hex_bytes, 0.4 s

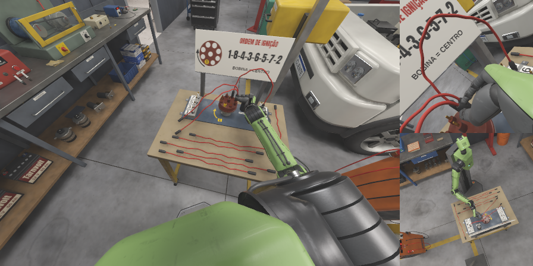R 223 519 599, -54 36 76, 84 17 52, 2, tips 12 35 124, 18 58 125, 7 45 62, -11 43 56. Base. Head -18 56. Camera 698, 0 83 56, 100 0 0

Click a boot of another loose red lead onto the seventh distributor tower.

7C280A8157DE7EF857FFD800800800800800800800800800800800800800800800800800
